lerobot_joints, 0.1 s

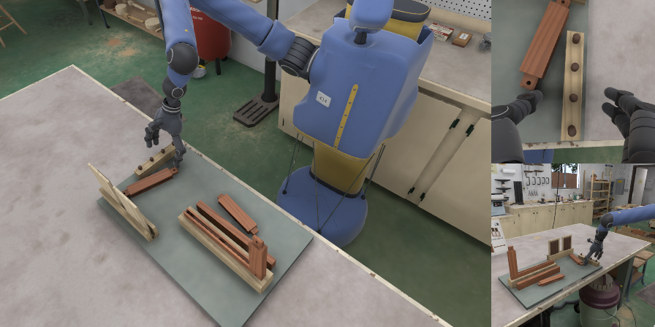R joints 145 49 -135 121 -71 8 -115, 714 -375 49, 33 -12 -94, -5 -99 11, 110, tips 0 -67 177, 15 65 178, -15 65 178. Torso joints 478. Base. Camera 1107 356 890, -48 -42 -77, -63 77 -3
{"j1.pos": 145.4, "j2.pos": 48.7, "j3.pos": -135.1, "j4.pos": 121.1, "j5.pos": -71.2, "j6.pos": 8.3, "j7.pos": -115.1, "grip.pos": 72, "thumb_x.pos": 0.0, "thumb_y.pos": -67.0, "thumb_z.pos": 176.6, "index_x.pos": 15.2, "index_y.pos": 65.2, "index_z.pos": 177.9, "middle_x.pos": -15.2, "middle_y.pos": 65.4, "middle_z.pos": 178.0, "t1.pos": 477.9, "forward.pos": 0.0, "left.pos": 0.0, "turn_left.pos": 0.0}

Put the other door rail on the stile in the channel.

{"j1.pos": 144.7, "j2.pos": 46.9, "j3.pos": -134.9, "j4.pos": 120.4, "j5.pos": -70.1, "j6.pos": 8.6, "j7.pos": -113.9, "grip.pos": 72, "thumb_x.pos": 0.0, "thumb_y.pos": -67.1, "thumb_z.pos": 176.6, "index_x.pos": 15.2, "index_y.pos": 65.5, "index_z.pos": 177.9, "middle_x.pos": -15.2, "middle_y.pos": 65.7, "middle_z.pos": 178.0, "t1.pos": 478.1, "forward.pos": -0.1, "left.pos": -0.1, "turn_left.pos": 0.0}
